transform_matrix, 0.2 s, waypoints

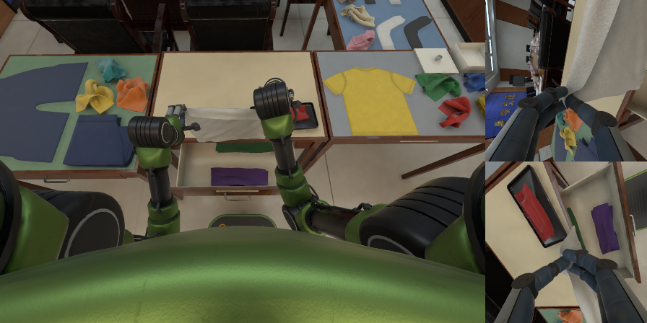R 501 -88 1065, 24 0 -97, -93 29 -23, 0, tips 0 -3 143, 12 4 144, -12 8 146. L 490 210 1074, 90 1 -44, -43 -9 -90, 0, tips 0 5 147, 12 -6 148, -12 -4 147. Base. Head 0 69. Camera 89 0 1638, 36 0 -93, 0 -100 0
right matrix: -0.278 -0.931 0.237 0.501 -0.958 0.286 0.001 -0.088 -0.069 -0.226 -0.972 1.065; gripper: 0.000; thumb: 0.000 -0.003 0.143; index: 0.012 0.004 0.144; middle: -0.012 0.008 0.146
left matrix: 0.046 -0.433 0.900 0.490 -0.996 -0.092 0.007 0.210 0.080 -0.897 -0.435 1.074; gripper: 0.000; thumb: 0.000 0.005 0.147; index: 0.012 -0.006 0.148; middle: -0.012 -0.004 0.147
base: 0.000 0.000 0.000
head: 0.000 1.198

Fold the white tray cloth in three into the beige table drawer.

right matrix: -0.359 -0.903 0.235 0.479 -0.930 0.368 -0.005 -0.120 -0.082 -0.221 -0.972 1.028; gripper: 0.001; thumb: 0.000 0.003 0.140; index: 0.012 0.000 0.142; middle: -0.012 0.000 0.142
left matrix: 0.040 -0.452 0.891 0.468 -0.996 -0.089 0.000 0.179 0.079 -0.888 -0.453 1.041; thumb: 0.000 -0.011 0.139; index: 0.012 0.008 0.142; middle: -0.012 0.008 0.142
head: 0.006 1.198
